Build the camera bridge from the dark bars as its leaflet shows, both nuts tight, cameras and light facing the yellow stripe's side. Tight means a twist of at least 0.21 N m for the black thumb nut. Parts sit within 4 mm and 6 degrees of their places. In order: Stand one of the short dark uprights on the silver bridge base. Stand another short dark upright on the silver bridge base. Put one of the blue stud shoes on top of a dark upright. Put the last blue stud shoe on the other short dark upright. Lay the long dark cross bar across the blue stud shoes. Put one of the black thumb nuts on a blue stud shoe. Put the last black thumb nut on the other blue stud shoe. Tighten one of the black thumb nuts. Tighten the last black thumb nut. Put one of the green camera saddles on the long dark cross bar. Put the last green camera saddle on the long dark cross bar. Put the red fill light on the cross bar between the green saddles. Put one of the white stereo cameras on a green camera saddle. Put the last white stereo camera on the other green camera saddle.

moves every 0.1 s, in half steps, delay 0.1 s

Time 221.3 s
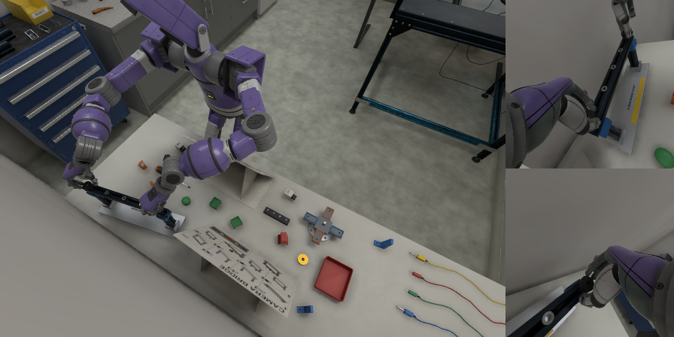C560 R337713358499600500407499463039t515520624i523574625m506574625r490540566e346671440 L410713335499600500587501550016t521468623i524439624m506433625r490457556e501647369

R500500502500428498500t500509500i500492500m500491500
R502500500500446500500t500503500i500497501m500498500 Li500503499
R502500500500472500500t501512497i500495499m500495498r500500499
R502500500500494498500t502524492i499488497m500490496r500500497
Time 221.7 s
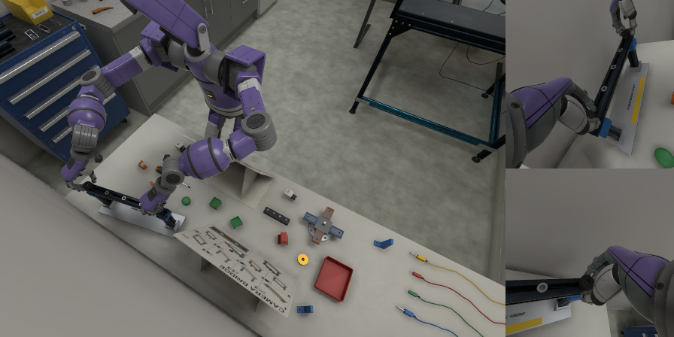C560 R337713359500600500424500435024t515529623i524570625m506567624r490540565e339671448 L410713335500600500587500550016t520468623i524440624m506433625r490457556e501647369

R501500498500514498500t504536484i498481493m500483492 L505500497
R501498498500528500500t504533484i497480493m499484493r500500497
R501498498500540500500t505531486i497479493m499485494r500500497
R501498498500550500500t507532485i497478493
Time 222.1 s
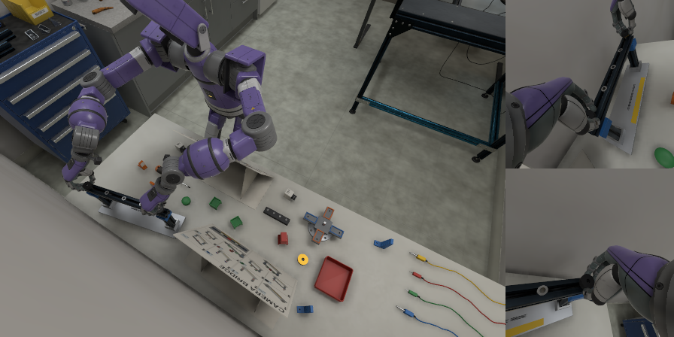C560 R337713358500600500413500450019t513533622i524569625m505563623r490540562e342671445 L410713335499600500586501550016t520468623i524440624m506433625r490457556e501647369

R500498500500556500500t507529488i497480494m501488496r500501497
R500498500500556500500t509531486i496480494m501488495r500501497e537490458
R500498500500554502500i496481494
R500498498500556502500t511528488i496483495m499489496r500501498
